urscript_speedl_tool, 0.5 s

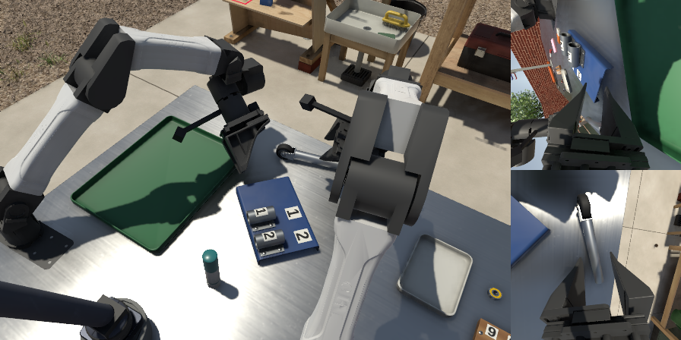R 158 583 596, -18 90 40, 27 -35 90, 47. L -25 603 553, 46 55 -70, -14 82 56, 31. Camera 653, 1 74 67, 100 -1 0

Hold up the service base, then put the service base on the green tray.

speedl(in_tool([0.005, 0.008, 0.026, -0.01, -0.04, 0.01]), a=5) # right
rq_move(119) # right
speedl(in_tool([0.001, 0.005, 0.018, 0.02, 0.00, 0.02]), a=5) # left
rq_move(150) # left
